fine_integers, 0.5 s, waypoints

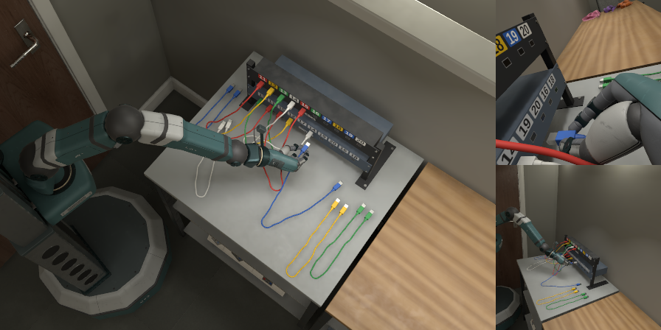R 690 -446 918, 86 6 -50, 3 -100 -6, 2, tips 16 35 124, 16 59 125, 6 45 62. Base. Camera 110 -866 2480, 25 29 -92, 75 -67 -1
68989,-44564,91818,-26642,72,-15242,203,1607,3466,12400,1573,5858,12528,644,4479,6239,0,0,0

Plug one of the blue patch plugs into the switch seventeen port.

70695,-38243,90002,-26016,-393,-14967,34,1607,4393,12103,1776,4830,12214,641,4488,6239,-1,0,2
